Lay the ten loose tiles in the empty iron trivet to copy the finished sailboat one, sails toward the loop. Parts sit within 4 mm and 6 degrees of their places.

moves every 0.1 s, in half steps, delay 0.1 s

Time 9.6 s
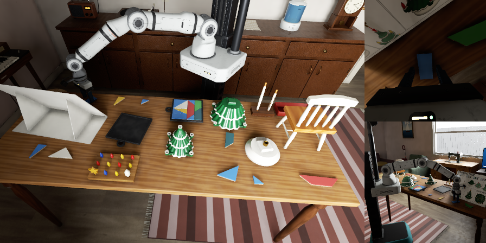C546 R366692480500600500420500560055e443595512

R500516500
R500506500
hold
R500502500
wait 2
R500506500
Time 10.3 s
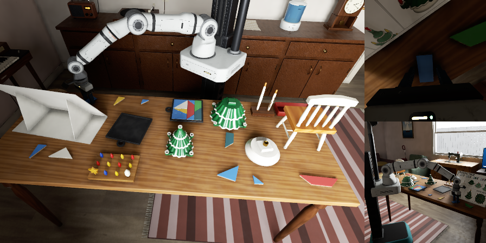C546 R366694480500600500420500560055e443596512

R500510500
R500512500
R500512500
R500502500
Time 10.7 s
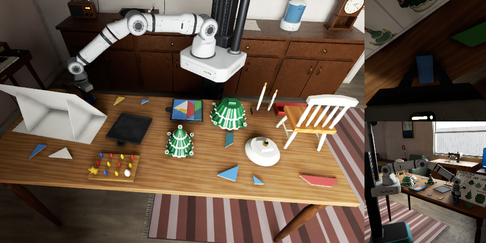C546 R366695479500600500420500560055e443597512

hold
hold
hold
hold
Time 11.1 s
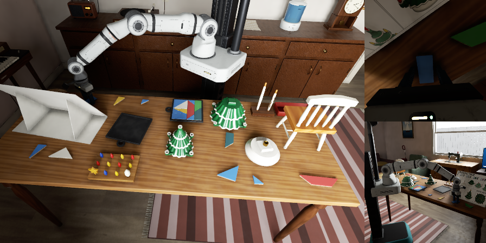C546 R366695479500600500420500560055e443597512

hold
R500500500
hold
R500498500
R500496500
R500496500
R500498500
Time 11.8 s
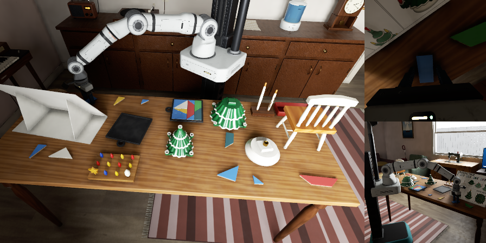C546 R366694479500600500420500560055e443596512

hold
R499500502500500500473
hold
hold
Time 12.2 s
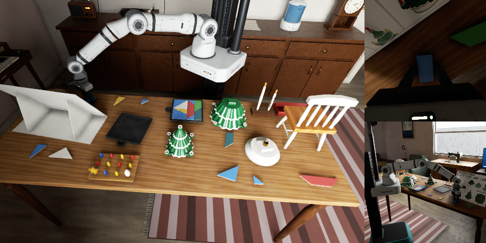C546 R366694480500600500420500560048e443596512

hold
hold
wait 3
R501496498
R501486498
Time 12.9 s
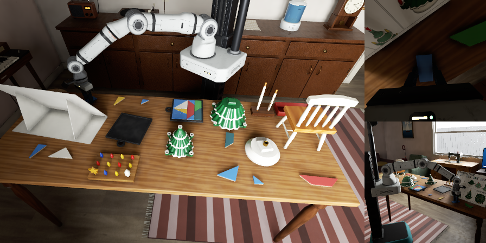C546 R366694480500600500420500560038e443596512

R504464501499500502500
R509444501498500503500
R524432500496500509500
R544432497492500514500
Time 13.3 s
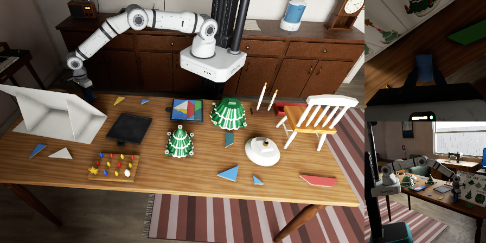C546 R367685480498600499420499560038e446583513

R570446491489498522500
R588466484487498525500
R604486469486494527500
R610496453485490524500
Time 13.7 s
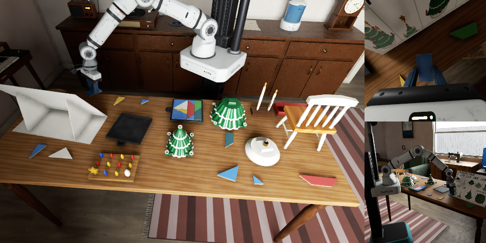C546 R383675477481598490420490559038e460557513

R607500436488488516500
R600500422490486510500
R593502412492484504500
R586502404496482499500
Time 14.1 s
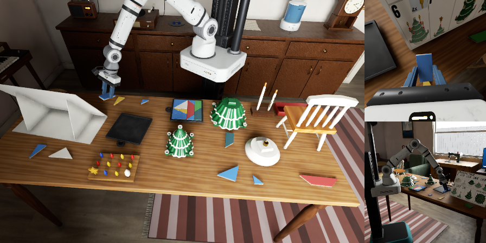C546 R405674462471594480416485552038e472549506

R581504398499482494500
R577504395503484492500
R577504395508484489500
R576504397512484484500
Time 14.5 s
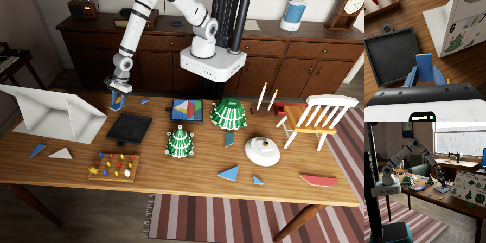C546 R422674440477595478410488542038e480551495

R577508403517484480500
R576516412522486479500
R570530427523488482500
R558544446520490485500
